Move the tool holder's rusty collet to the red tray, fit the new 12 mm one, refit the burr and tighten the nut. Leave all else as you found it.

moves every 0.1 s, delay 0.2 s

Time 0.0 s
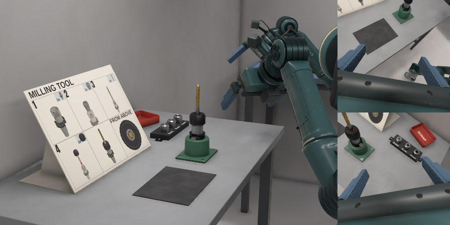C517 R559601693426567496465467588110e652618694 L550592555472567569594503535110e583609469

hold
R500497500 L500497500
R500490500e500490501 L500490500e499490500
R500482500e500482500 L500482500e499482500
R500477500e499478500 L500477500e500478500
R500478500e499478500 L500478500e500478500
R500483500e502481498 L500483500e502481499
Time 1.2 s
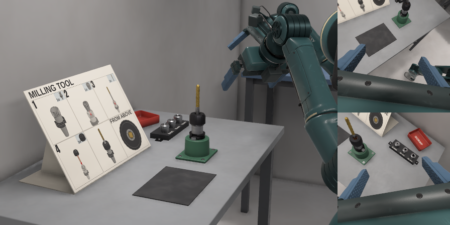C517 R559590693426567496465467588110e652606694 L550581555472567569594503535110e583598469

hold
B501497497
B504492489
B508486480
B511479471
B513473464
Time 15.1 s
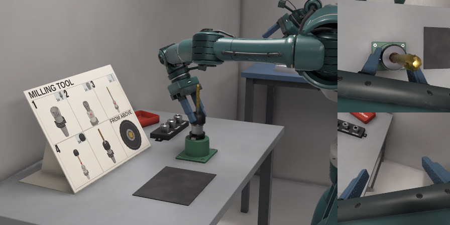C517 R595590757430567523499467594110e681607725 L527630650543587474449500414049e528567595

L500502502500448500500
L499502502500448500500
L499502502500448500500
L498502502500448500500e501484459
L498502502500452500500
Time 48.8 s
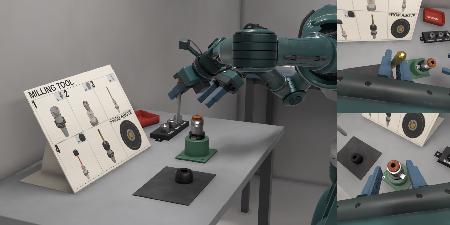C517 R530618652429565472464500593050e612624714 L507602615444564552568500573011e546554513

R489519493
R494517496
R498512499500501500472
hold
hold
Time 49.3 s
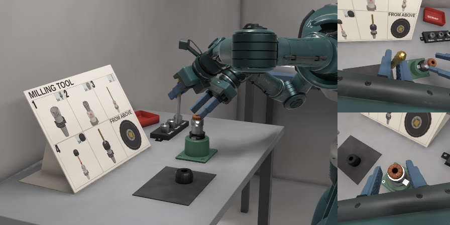C517 R524626649429565472463500593050e611626710 L507602615444564552568500573011e546554513

R500500500
hold
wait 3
R500499500
R500492500
R500482500
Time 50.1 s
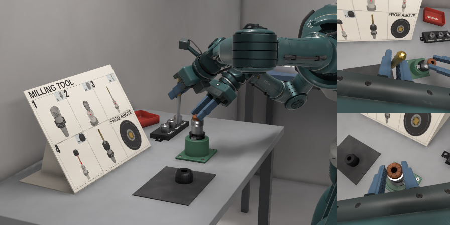C517 R524628649429565473464500593031e612626710 L507602615444564552568500573011e546554513

R499472503
R497469509500501500500
R493479524499504500500
R488493541499507501500
R485504553500509501500
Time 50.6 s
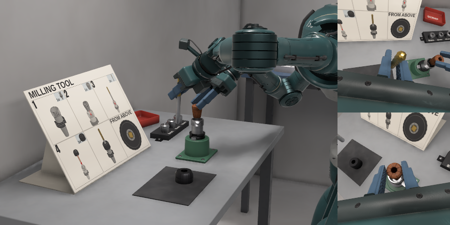C517 R524618651429565473465500594031e607623711 L507602615444564552568500573011e546554513

R484509558500509500500
R483511559500509500500
R483510560500510501500
R483510559500510501500
R483510559501510500500
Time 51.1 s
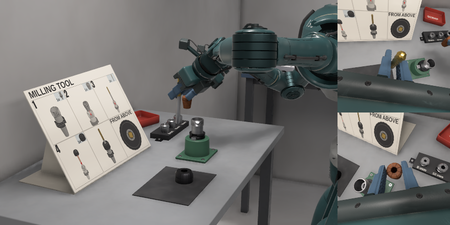C517 R515620677426565484479500598031e613619721 L507602615444564552568500573011e546554513

R483510559501510500500
R484510559500510500500
R484510559500510501500
R485509557500510501500
R487508547500508500500
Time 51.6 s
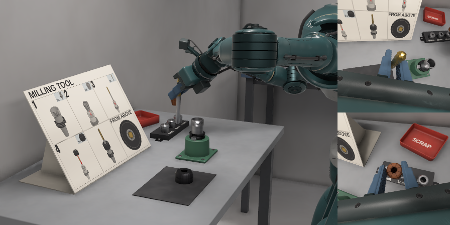C517 R506626709424565497497500600031e616615727 L507602615444564552568500573011e546554513

R491505534500506500500
R495502517
hold
hold
hold
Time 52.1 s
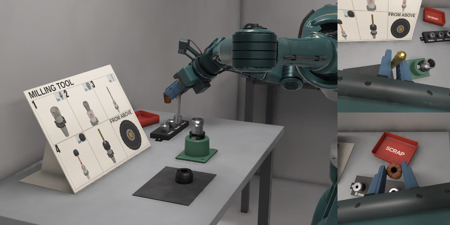C517 R500630730424565507509500600031e614613728 L507602615444564552568500573011e546554513

hold
hold
hold
R499500499
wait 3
R491502501
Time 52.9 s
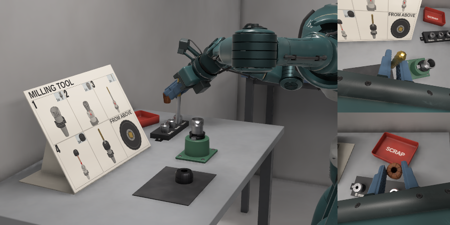C517 R499630730424565507509500600031e614613728 L507602615444564552568500573011e546554513

R480507502
R466513503
R458517504
R460519504
R469522503
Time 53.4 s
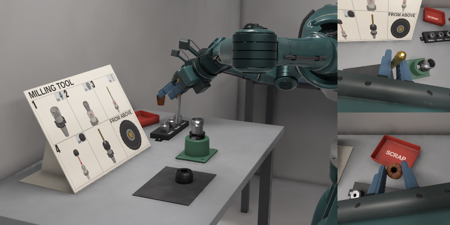C517 R491633731424565507509500600031e607611725 L507602615444564552568500573011e546554513

R482524502
R492524501
R498520501
R500515500
R501509500
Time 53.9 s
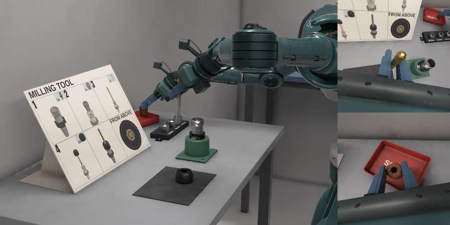C517 R477645732424565507509500600031e593608716 L507602615444564552568500573011e546554513

R500505500500500500519
R500502500
hold
hold
R500498500
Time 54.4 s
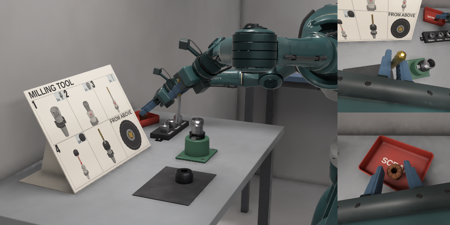C517 R477649732424564507509500600046e593608715 L507602615444564552568500573011e546554513

R500490500
R502480499
R509475494500499500500
R519476488500498500500
R532485478500496500500e533518512
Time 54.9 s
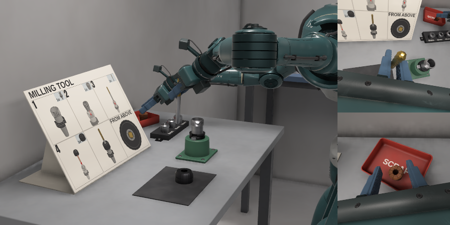C517 R477645732424564507509500600050e593608716 L507602615444564552568500573011e546554513

R544496469500494500500e543523511
R550502464500493500500
R550503465500493500500
R541503471500495500500
R529503479500496500500
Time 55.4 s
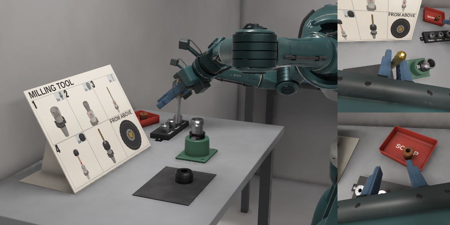C517 R496639719423564501501500600050e612616723 L507602615444564552568500573011e546554513

R515501489
R505501496
hold
hold
hold
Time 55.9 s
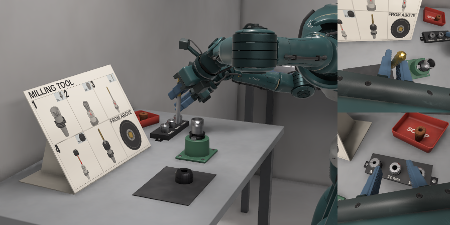C517 R509639710423564497496499600050e624620725 L507602615444564552568500573011e546554513

hold
R495506499
R489513499
R487519498
R488521499
R493518500
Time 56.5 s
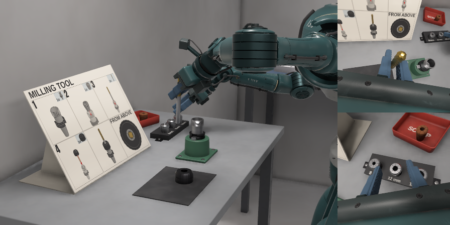C517 R507642710423564497495500600050e622620724 L507602615444564552568500573011e546554513

R498512500500500500472
R501506500
hold
R500500500
hold
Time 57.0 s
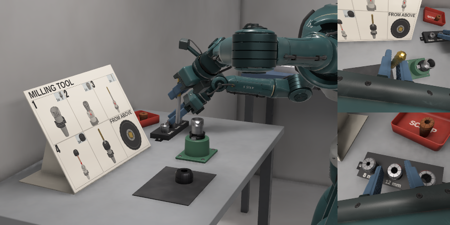C517 R503650709423564497495500600039e620622721 L507602615444564552568500573011e546554513

hold
R500500500
hold
R500498500
R500490500
R500479499
R501468496500499500500
R503461490500498500500
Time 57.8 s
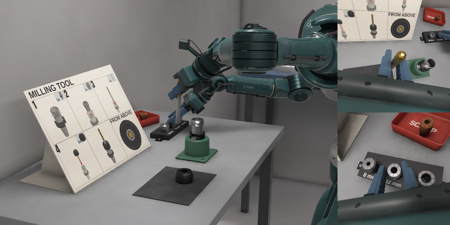C517 R504649709423564497495500600032e620622721 L507602615444564552568500573011e546554513

R508462476500496500500
R512468461500494500500
R516474451500492500500
R517476447500492500500
R517477444499491500500
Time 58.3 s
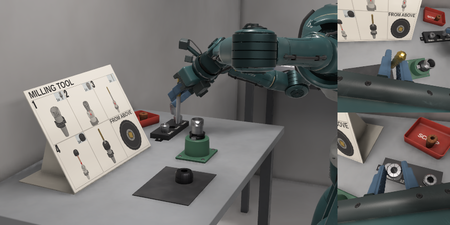C517 R507631700424564493490500599032e617619723 L507602615444564552568500573011e546554513

R517477444499491500500
R517480446500491500500
R517485448500492500500
R516492450500492500500
R515498453500493500500
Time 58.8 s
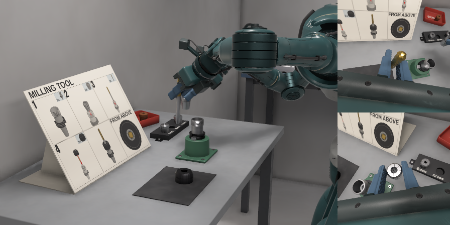C517 R516619671426564481475500597032e612620718 L507602615444564552568500573011e546554513

R512501463500495500500
R509502474500496500500
R505501486
hold
hold
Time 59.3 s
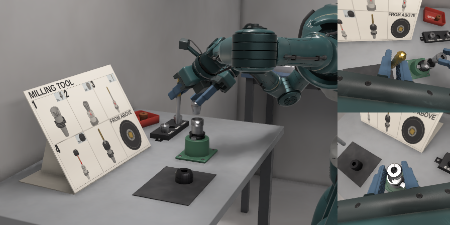C517 R524617650428564473464500593032e606623710 L507602615444564552568500573011e546554513

hold
hold
hold
R500500501
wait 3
R500505500
R500511500
R500517501
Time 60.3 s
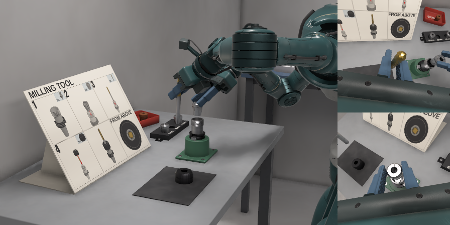C517 R524617649429564472464500593032e606623710 L507602615444564552568500573011e546554513

R501519500
R501517500499500500500
R501512500
R500508500
R500506500500500500518
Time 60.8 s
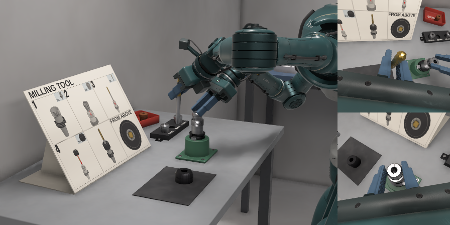C517 R524625649429564472464500593032e611626710 L507602615444564552568500573011e546554513

hold
hold
hold
R500498500
R501489501500499500500
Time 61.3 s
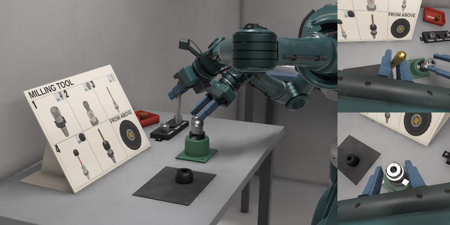C517 R524628649429564472464501593050e613626710 L507602615444564552568500573011e546554513

R504479504500497500510 L501500502
R515475516500490500500 L504500509
R527475528500482500500 L508500519499501500500
R535476537500477500500e533473548 L513499534499503500500
R537477538500476500500e537471545 L517499546499504499500
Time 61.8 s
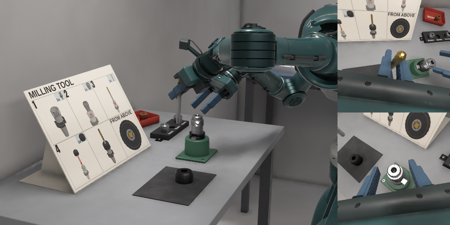C517 R527621652431564468458500591060e612623715 L507602616444564552568500573011e544553514

R532480531499479500500 L519500550499504499500e471485554
R523485522499485500500 L520501550499503499500
R512492511500492500500 L520500550499504499500
L519501547499504498500e485495554
L514505535499503499500e491497541
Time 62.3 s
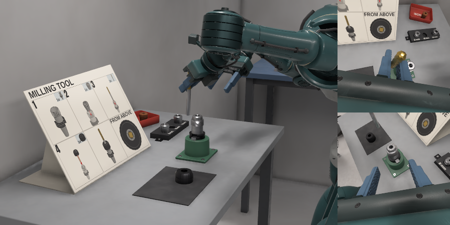C517 R543610669446564445428500570060e628610735 L516602639448566554572501569011e530548538

L509509522
L504509509500501500500
L501507502
R500500500
hold
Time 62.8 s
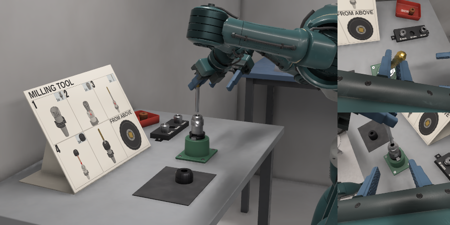C517 R544610670448564444427500568060e629609736 L522606655451568555575501566011e525548557

hold
L501501500
L501502500
L501504500
L501505499
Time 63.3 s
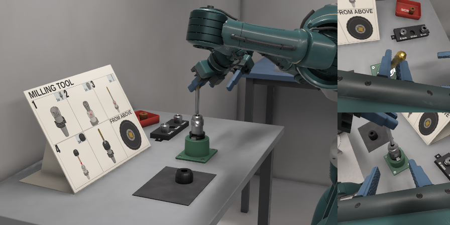C517 R544610670448564444427500568060e629609736 L523607655452568555575500566011e525549557

L500506499
L500505499
L500503500
hold
hold
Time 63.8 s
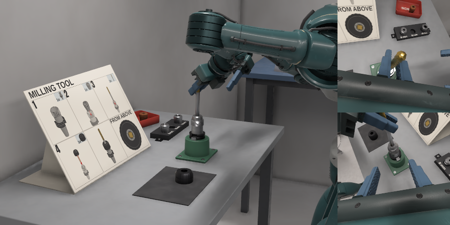C517 R544610670448564444427500568060e629609736 L523609655452568555575500566011e525550557

hold
L500505500
L500511500
L500518500e498510504
L500522500e498512505
L500520500e498512503
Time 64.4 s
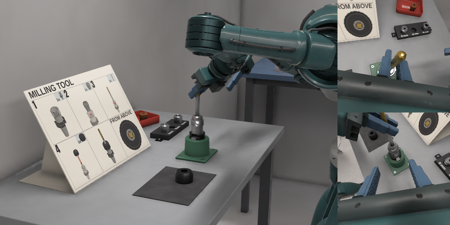C517 R544610670448564444427500568060e629609736 L523613655452568555575500566011e524552557

L500515499
L500509499
L500506500500500500529
L500503500
hold
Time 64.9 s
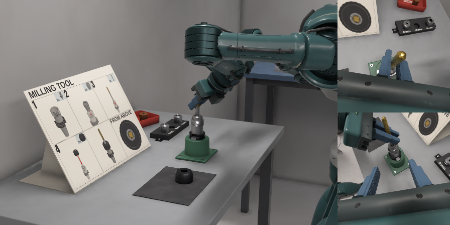C517 R544610670448564444427500568060e629609736 L523621655452568555575500566011e523558559

hold
hold
hold
R500500502500500500540
R499501510500503500540
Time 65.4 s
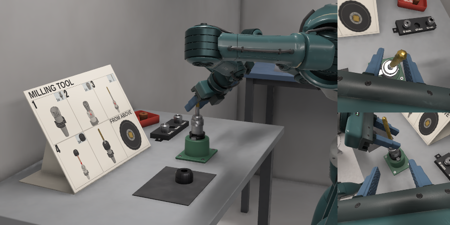C517 R544610670448564444427500568060e629609736 L523621655452568555575500566040e523559559

R498501521500508500540 L501499499
R497502536500513500539 L505498494
R496502548500517500500 L510497487500500500535
R496503554500520500500 L515498478499498499500e502497487
R496503555500521500500 L515501469498496499500e503498482
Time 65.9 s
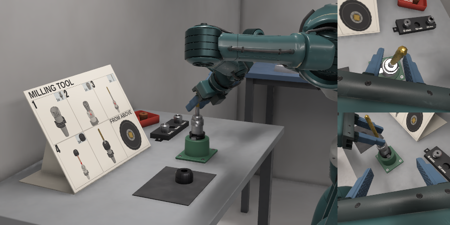C517 R543611681441565452437500578094e634607738 L524621653452568555575500566040e523558558

R496503555500520500500 L505509461497492497500e505502477
R496503553500519500500 L493517455496487495500e506506470
R497502541500516500500 L485523453495484494500e507507469
R498502528500511500500 L483526452494483493500e509509471
R499500515 L482526451494483493500e511509471
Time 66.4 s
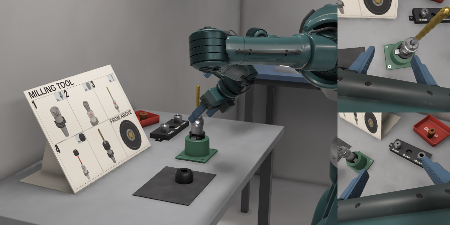C517 R540612709428565475468501595110e648600742 L526625634448573544565500576075e526559547

R500501505501502500500 L481526450495482492500e513508470
R500500500 L482526450496482492500e514505470
L483525452496483492500e514504473
L487520463497487494500e511504481
L491514474498491496500
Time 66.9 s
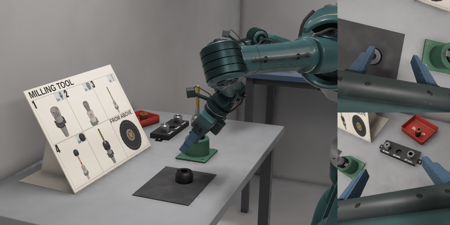C517 R540613715426564481475500597110e650599742 L516639608449583521537500593075e532563530

L495507487499495498500
hold
hold
L500499501500500500500
L500501500
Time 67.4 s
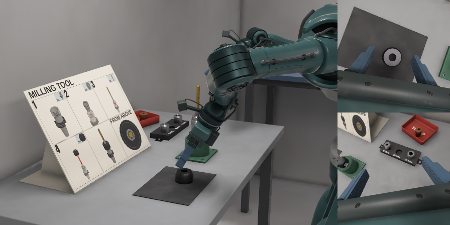C517 R540613715426565481475500597110e650599742 L513644599451586513526500597075e536565524

L500510500
L500519500
L501524500
L501523500
L500518500e497508506
L500511500e497502505
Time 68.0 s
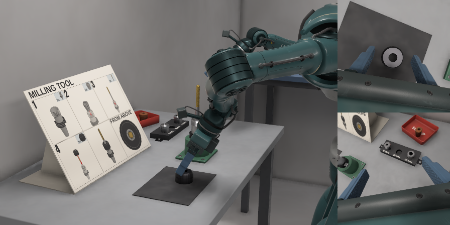C517 R540613715426565481475500597110e650599742 L513651599452587513526500597075e535568525

L500505500e499501501
Le500501500
hold
L500500500500500500463
hold
